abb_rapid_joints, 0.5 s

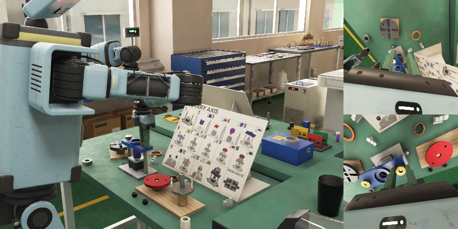R joints 90 24 -99 108 77 -80 -82, 375 -60 145, 1 0 -100, -21 -98 0, 26. L joints 97 32 -86 100 87 -93 -60, 454 128 260, 0 1 -100, 79 -62 0, 33. Torso joints 508. Base. Camera -389 -1135 643, 62 73 -28, 76 -65 -2
T_ROB_R: MoveAbsJ [90.0,24.0,-99.1,108.2,76.7,-80.3,-81.8], vmax, fine, tool0;
T_ROB_R: g_MoveTo 25.7;
T_ROB_L: MoveAbsJ [96.7,31.6,-86.0,100.1,87.4,-93.0,-59.9], vmax, fine, tool0;
T_ROB_L: g_MoveTo 32.5;
Set_torso [507.7];
Set_base [0.0,0.0,0.0];

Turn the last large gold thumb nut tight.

T_ROB_R: MoveAbsJ [85.9,24.3,-94.4,107.9,74.2,-84.1,-21.4], vmax, fine, tool0;
T_ROB_R: g_MoveTo 19.7;
T_ROB_L: MoveAbsJ [96.7,31.6,-86.0,100.0,87.4,-93.0,-59.9], vmax, fine, tool0;
Set_base [0.1,0.1,0.0];
